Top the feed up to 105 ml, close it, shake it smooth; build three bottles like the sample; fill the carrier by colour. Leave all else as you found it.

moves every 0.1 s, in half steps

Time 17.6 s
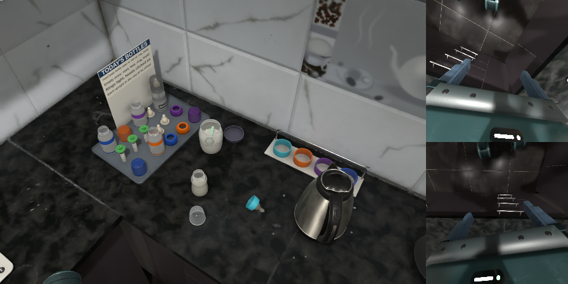C550 R509694269500600500406500534110e554652210 L431711296500600500406500533110e363667265

hold
R500496500 L500496500
R500484500e500484500 L500484500e500484500
R500468500e500466500 L500468500e500466500
R500454500e500456500 L500454500e500456500
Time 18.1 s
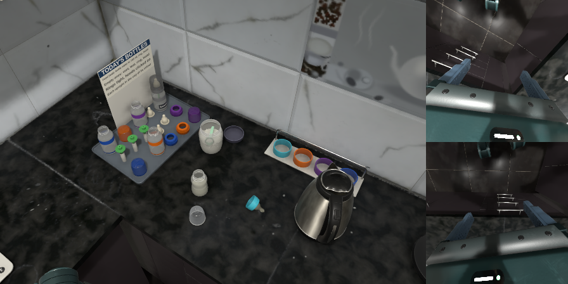C550 R509689269500600500406500534110e554648210 L431706296500600500406500533110e363663265

R500446500e497454500 L500446500e502454499
R500452500e497456500 L500450500e502456499
R500458500e500460500 L500456500e500458500
R500462500e501460502 L500462500e500460500
R500458500e500458500 L500460500e500460500
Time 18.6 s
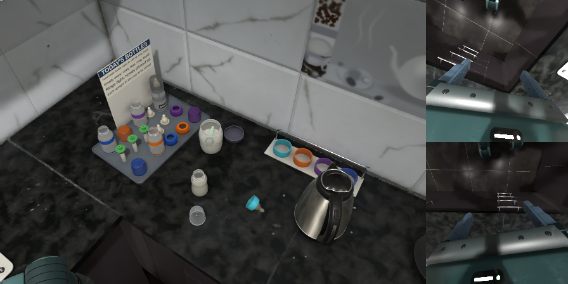C550 R509676269500600500406500534110e554637210 L431693296500600500406500533110e364651265

R500460500e500460500 L500460500e500460500
R500462500e500460500 L500462500e500460500
R500470500e503462500 L500470500e498462501
R500482500e503472500 L500484500e497474502
R500496500
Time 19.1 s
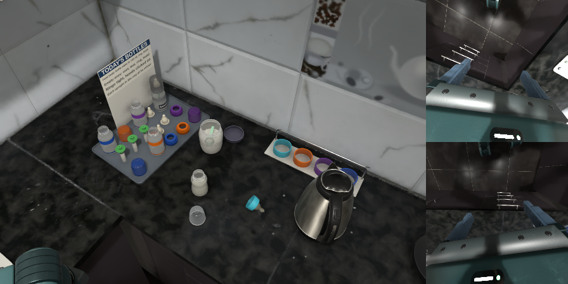C550 R509668269500600500406500534110e554627210 L431685295500600500406500533110e363642265

hold
hold
hold
R502494506509500495500 L499488506507492499500
R506492513519502492500 L497478512513482500500
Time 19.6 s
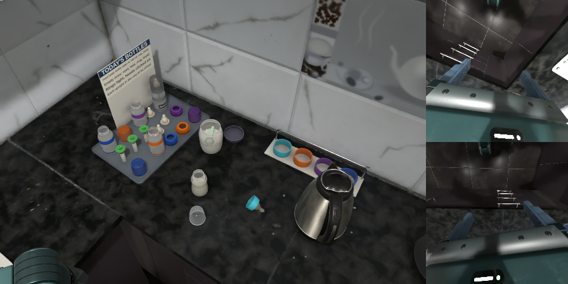C550 R509668270502600505406500534110e554626210 L431684297500600503404499529110e363641265

R508490517528504491500 L495468517517474499500
R509488521531504488500 L496464521520470500500
R509486521533504487500 L496462524523470500500
R509486521533504487500 L493462523522468498500
R508488517529504488500e499486476 L492462522522468498500
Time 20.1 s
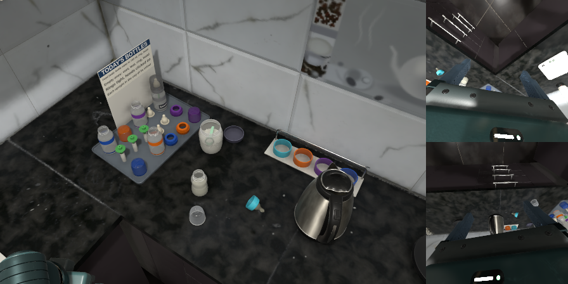C550 R512665275513594533407500537110e556623204 L429674302497598522400497501110e363637262

R506490513521502491500e497488480 L493462523523468500500e508474484
L495462522523470500500e510474484
R501498502503500500500 L493464521520470500500e510478487
L494470518517474499500e510482490
R500500500 L496476514513482500500
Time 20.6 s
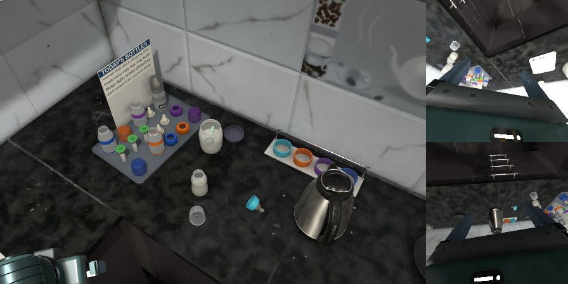C550 R512664276516591539408500538110e555622201 L428665307490592538403500474110e366631258

L498486507507490499500
hold
hold
hold
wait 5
B505498500
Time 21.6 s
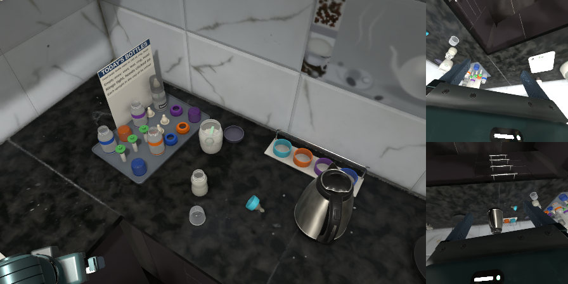C550 R512664276516591539408500538110e555622201 L428664308489591539404500472110e366630258

B515495501
B527490501
B538486501
B546483502
B553481502
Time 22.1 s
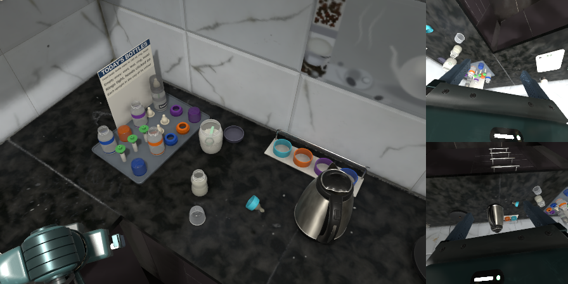C550 R522664289516591539407500538110e566622214 L437664320489591539404500471110e376631270

B558479502
B561477502
B562477503
B560478503
B555480502
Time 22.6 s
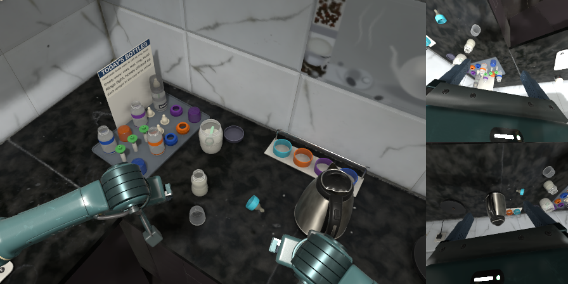C550 R543664317515591539407500537110e587622242 L458664347488591539404500470110e398630296

B548482502
B540485501
B531489501
B520493501
B508497501
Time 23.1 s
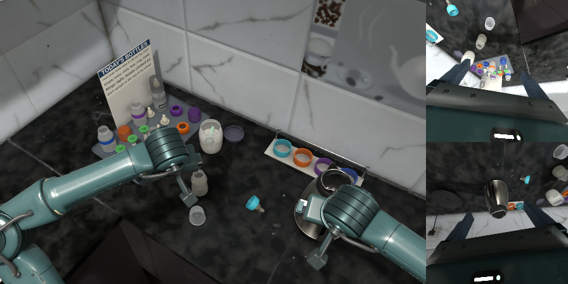C550 R556664334515591539407500536110e601622259 L471664364488591539405500470110e411630312

hold
hold
hold
hold
hold
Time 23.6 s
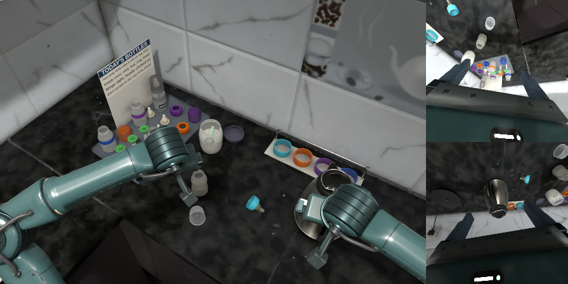C550 R556664333515591539407500536110e601622259 L471664364488591539405500470110e411630312

hold
L496500524501496492470
L491500553502490483500
L488504581502484470500
L487508600502478458500
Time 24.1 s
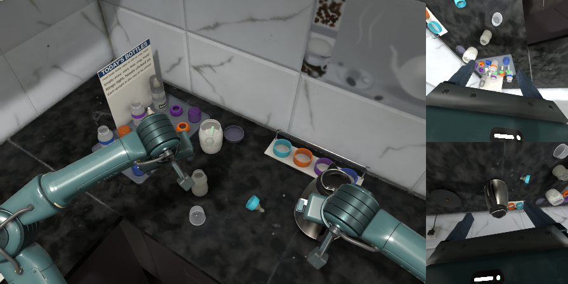C550 R556664333515591539407500536110e601622259 L470664374497592539408512464086e409634315

L485518604499472447500
L488530598497468444500e479544519
L493542587493468442500e478546515
L494554573489470440500
L496564557486472440500
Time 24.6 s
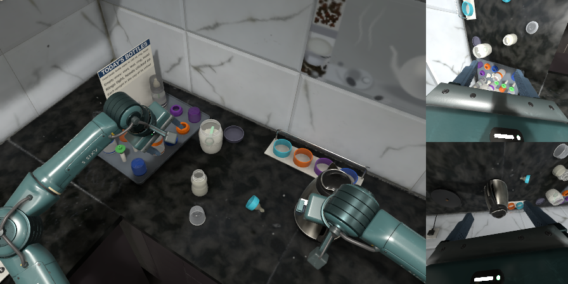C550 R556664333515591539407500536110e601622259 L466674398532587538438550439080e404647320

L499572544483472442500
L504576530478474443500
L505578519475476443500
L505580509471478444500
L507582502467482445500
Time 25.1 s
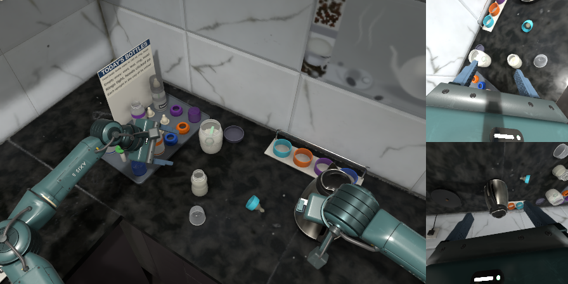C550 R556664333515591539407500536110e601622259 L467694405565568533485555418080e396664321

L507584499465484446500e486554498
L506588498463486447500e495554507
L506594498459490448500
L506598498458492449500
L506598498461496457500
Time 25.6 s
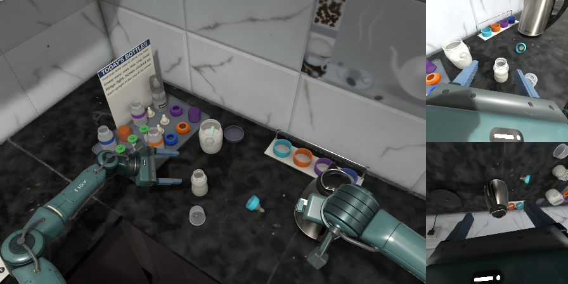C550 R556664333515591539407500536110e601622259 L469719405589540523515521404080e396680323

L503590498468498466500
L503570498479500476500
L503548498488500484500
L502524499
hold
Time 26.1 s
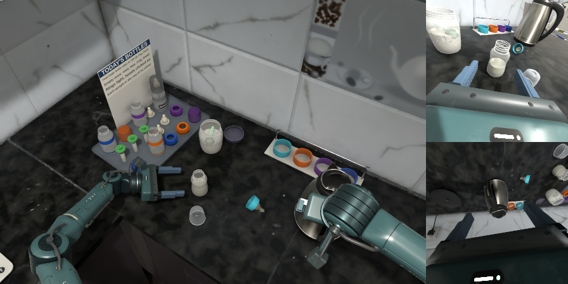C550 R556664333515591539407500536110e601622259 L469736404595525518518500402080e402692327

hold
L502500499498500501500
hold
hold
hold
